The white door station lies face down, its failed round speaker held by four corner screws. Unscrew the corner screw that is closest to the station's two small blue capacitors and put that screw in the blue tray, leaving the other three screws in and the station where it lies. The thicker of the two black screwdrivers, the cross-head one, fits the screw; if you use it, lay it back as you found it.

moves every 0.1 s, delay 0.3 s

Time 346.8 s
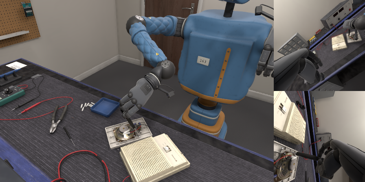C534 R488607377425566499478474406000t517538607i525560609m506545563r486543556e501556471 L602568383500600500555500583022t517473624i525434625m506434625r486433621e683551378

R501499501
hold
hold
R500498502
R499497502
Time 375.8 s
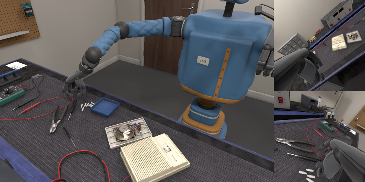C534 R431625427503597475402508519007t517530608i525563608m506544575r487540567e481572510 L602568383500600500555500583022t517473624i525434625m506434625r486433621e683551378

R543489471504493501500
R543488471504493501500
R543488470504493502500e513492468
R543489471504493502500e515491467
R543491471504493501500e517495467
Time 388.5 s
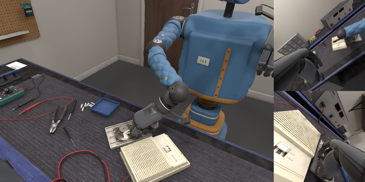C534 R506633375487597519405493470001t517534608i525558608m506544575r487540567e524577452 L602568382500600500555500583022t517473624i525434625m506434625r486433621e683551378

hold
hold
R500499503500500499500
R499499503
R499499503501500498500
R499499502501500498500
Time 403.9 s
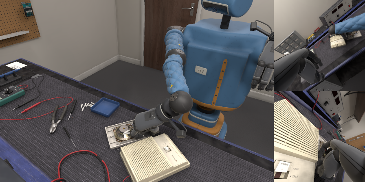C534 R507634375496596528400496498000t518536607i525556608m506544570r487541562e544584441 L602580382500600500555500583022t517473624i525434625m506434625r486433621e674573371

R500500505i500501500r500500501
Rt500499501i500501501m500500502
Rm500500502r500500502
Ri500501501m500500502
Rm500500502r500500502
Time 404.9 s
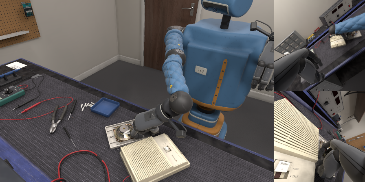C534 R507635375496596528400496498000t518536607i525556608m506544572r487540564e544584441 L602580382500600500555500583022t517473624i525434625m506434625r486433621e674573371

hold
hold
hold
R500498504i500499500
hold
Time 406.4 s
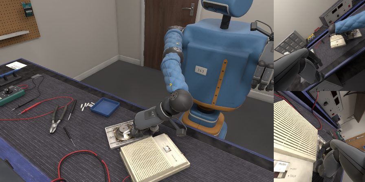C534 R507633375496596528400496498000t517538607i525554608m506544568r487542561e541582442 L602580382500600500555500583022t517473624i525434625m506434625r486433621e674573371

hold
Rt501503499r500500499
Ri500497499
Rm500500499
R500498505
hold
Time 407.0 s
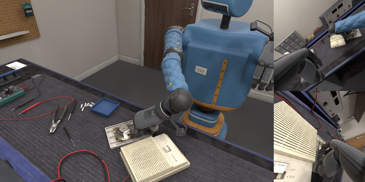C534 R507633375496596528400496498000t517538607i525554608m506544567r487541560e542582441 L602580382500600500555500583022t517473624i525434625m506434625r486433621e674573371

R500498505t501504498
hold
Rm500500499r500501499
hold
hold
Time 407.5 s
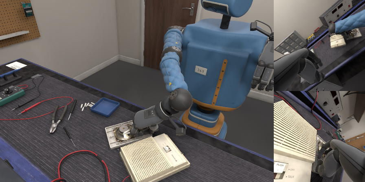C534 R507633375496596528400496498000t517538608i525554608m506544567r487541559e540582442 L602580382500600500555500583022t517473624i525434625m506434625r486433621e674573371

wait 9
R504494506498500499500
R508489509496500499500
R511488513494500499500
R515491516492501498500
R513492522492501497500
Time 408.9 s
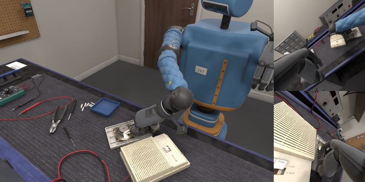C534 R508632375496596527400496498000t517538608i525554609m506544566r487542559e536580443 L602580382500600500555500583022t517473624i525434625m506434625r486433621e674573371

R508494529492500497500
R504495533492500497500
R497496538492501497500
R488497544492501498500e461485538
R476498543494500498500e465483540
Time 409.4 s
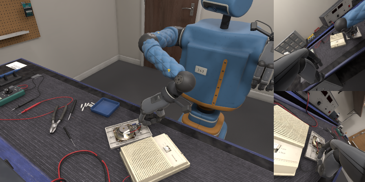C534 R514628385498599513400499499000t517538608i525554609m506544566r487542559e515571453 L602580382500600500555500583022t517473624i525434625m506434625r486433621e674573371

R465498536e470491538
R458499528499501499500e475498534
R455499523
R454498521
R455499521501500500500
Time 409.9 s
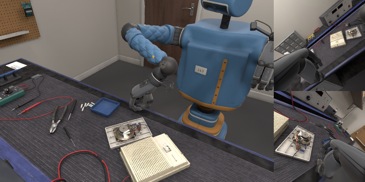C534 R503627406502600501400502499000t517538608i525554609m506544566r487542559e495564474 L602580383500600500555500583022t517473624i525434625m506434625r486433621e674573371

R455500520e487504527
R456502519
R461503516
R468506514
R478508509
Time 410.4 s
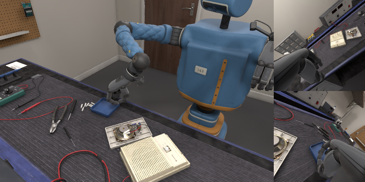C534 R478627417502600501400502500000t517538608i525554609m506544566r487542559e485566492 L602580383500600500555500583022t517473624i525434625m506434625r486433621e674573371

R488512506
R495509503
R499503502
hold
hold
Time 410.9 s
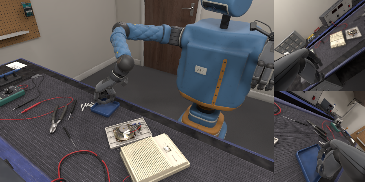C534 R464633423502600501400502500000t517538608i525554609m506544566r487542559e481570500 L602580383500600500555500583022t517473624i525434625m506434625r486433621e674573371

hold
hold
R501498500
R501498498
R502498497
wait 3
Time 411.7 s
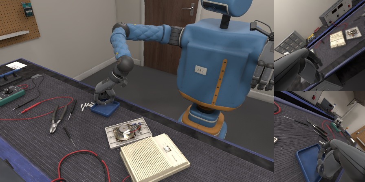C534 R464633423502600501400502500000t517538608i525554609m506544566r487542559e481570500 L602580383500600500555500583022t517473624i525434625m506434625r486433621e674573371

R501502500502500501500
R501506499504500503500
R501507499504500503500
R501506501503500502500
R501504502
R501503501
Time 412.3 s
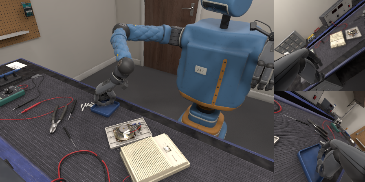C534 R465634421500600504400500500000t517538608i525554609m506544566r487542559e482571497 L602580383500600500555500583022t517473624i525434625m506434625r486433621e674573371

hold
hold
hold
Rt501501499i500498499
Rt500499500i500499500
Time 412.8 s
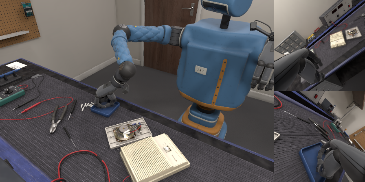C534 R465637422498600507400498500000t517539607i525554609m506544566r487542559e482572496 L602580383500600500555500583022t517473624i525434625m506434625r486433621e674573371

Ri500501500
Rt500498500i500502500
Rt500497500i500503500
Rt500497500i500504500
R500499501t500496500i500504500
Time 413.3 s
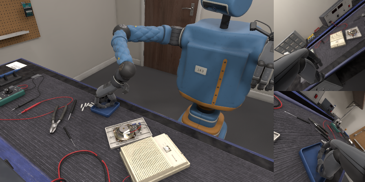C534 R465637421498600506400498500000t517539606i525554609m506544566r487542559e482572496 L602580383500600500555500583022t517473624i525434625m506434625r486433621e674573371

Rt500498500i500504500
hold
Ri500502501
hold
hold
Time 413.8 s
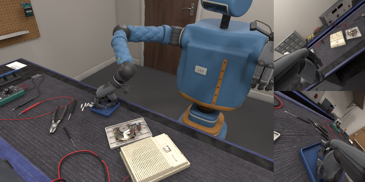C534 R465637421498600507400498500000t517535606i525558608m506544566r487542559e482572496 L602580383500600500555500583022t517473624i525434625m506434625r486433621e674573371

hold
hold
R500499502
Ri500500501
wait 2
R501493501
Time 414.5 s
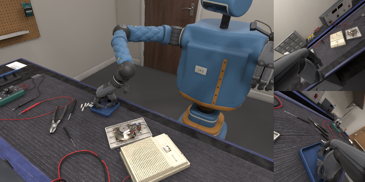C534 R464637422498600507400498500002t517534606i525560608m506544566r487542559e482572496 L602580383500600500555500583022t517473624i525434625m506434625r486433621e674573371

R501485501
R501476501t500500501m500500503r500499502
R503470503t500499501m500500506r500499505
R508463508m500500506r500499505e501484506
R513460515m500500505r500499505e500482511
R519460521m500500504e500483516
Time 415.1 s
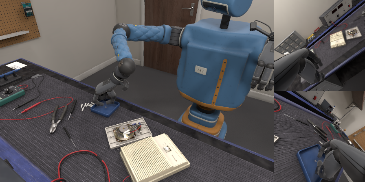C534 R464632422498600507400498500001t517534607i525560609m506544566r487542559e482570497 L602580383500600500555500583022t517473624i525434625m506434625r486433621e674573371

R524463525r500499502e500484518
R525467527r500500501e501485517
R523469525501500500500t501499500r500500501e503483514
R519473521e505481511
R515480517e505482511
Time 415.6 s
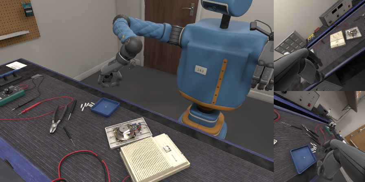C534 R472611430498600506400498500002t517533607i525560609m506544574r487540566e482560505 L602580383500600500555500583022t517473624i525434625m506434625r486433621e674573371

R509489510e504489504
hold
hold
hold
hold
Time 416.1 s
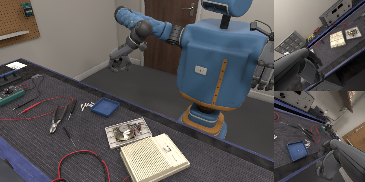C534 R481600440498600506400498499003t518532607i525560609m506544575r487540566e484552513 L602580383500600500555500583022t517473624i525434625m506434625r486433621e674573371

hold
hold
hold
hold
hold
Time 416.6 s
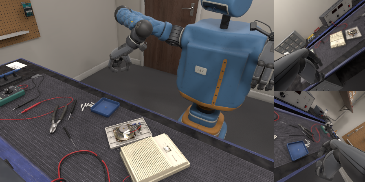C534 R481600440498600507400498500003t518532607i525560609m506544575r487540566e484552512 L602580383500600500555500583022t517473624i525434625m506434625r486433621e674573371

hold
hold
hold
hold
hold
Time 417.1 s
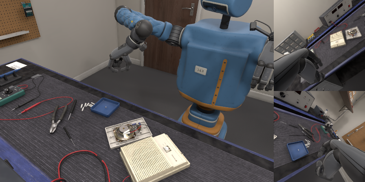C534 R481600440498600507400498500003t518532607i525560609m506544575r487540566e484552512 L602580383500600500555500583022t517473624i525434625m506434625r486433621e674573371

done
